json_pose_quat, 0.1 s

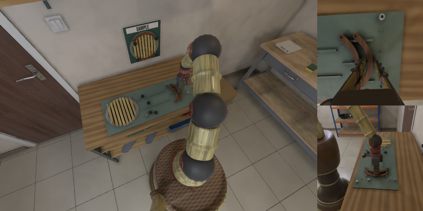R 596 -296 40, 0 0 -100, -3 -100 0, 29. Camera 41 159 938, 46 -21 -86, -41 -91 0
{"arm": {"position": [0.596, -0.296, 0.040], "rotation": [0.000, -1.000, 0.016, -0.002], "gripper": 0.029}}

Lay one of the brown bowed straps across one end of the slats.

{"arm": {"position": [0.595, -0.296, 0.037], "rotation": [0.000, -1.000, 0.016, -0.003]}}
